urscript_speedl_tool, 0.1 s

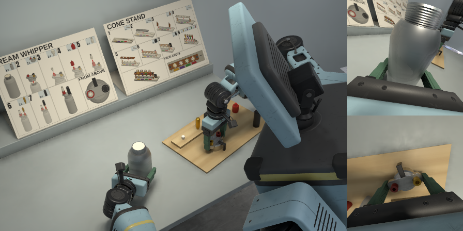R 130 1190 1297, -1 100 -1, -64 -1 -77, 86. L -130 1160 1127, 31 23 92, 95 0 -32, 77. Base. Camera 1227, -1 64 77, 100 2 0

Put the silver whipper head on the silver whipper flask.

speedl(in_tool([0.000, 0.001, -0.041, 0.00, 0.00, 0.00]), a=5) # right
rq_move(80) # right
speedl(in_tool([0.000, 0.000, 0.000, 0.00, 0.00, 0.00]), a=5) # left
rq_move(101) # left
set_base([0.000, 0.000, 0.00])
